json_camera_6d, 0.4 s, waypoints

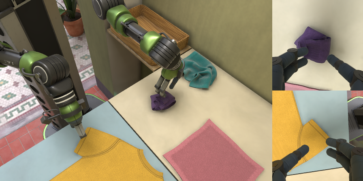R -193 128 737, 0 61 79, -53 -67 52, 33, tips 0 -26 146, 12 24 146, -12 24 147. L 124 -5 876, -7 65 76, 74 -48 47, 37, tips 0 27 145, 12 -27 146, -12 -27 146. Base. Camera 776, 0 -61 -79
{"right": {"position": [-0.193, 0.128, 0.737], "rotation": [-0.846, 0.423, -0.324, -0.533, -0.668, 0.520], "gripper": 0.033, "thumb": [0.000, -0.026, 0.146], "index": [0.012, 0.024, 0.146], "middle": [-0.012, 0.024, 0.147]}, "left": {"position": [0.124, -0.005, 0.876], "rotation": [-0.667, -0.596, 0.448, 0.742, -0.476, 0.471], "gripper": 0.037, "thumb": [0.000, 0.027, 0.145], "index": [0.012, -0.027, 0.146], "middle": [-0.012, -0.027, 0.146]}, "base": [0.000, 0.000, 0.000]}

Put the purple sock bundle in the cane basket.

{"right": {"position": [-0.192, 0.128, 0.738], "rotation": [-0.845, 0.423, -0.326, -0.535, -0.667, 0.519], "gripper": 0.033, "thumb": [0.000, -0.025, 0.146], "index": [0.012, 0.024, 0.146], "middle": [-0.012, 0.024, 0.147]}, "left": {"position": [0.148, -0.016, 0.895], "rotation": [-0.666, -0.591, 0.454, 0.724, -0.368, 0.584], "gripper": 0.042, "thumb": [0.000, 0.030, 0.145], "index": [0.012, -0.029, 0.146], "middle": [-0.012, -0.029, 0.146]}, "base": [0.000, 0.000, 0.000]}
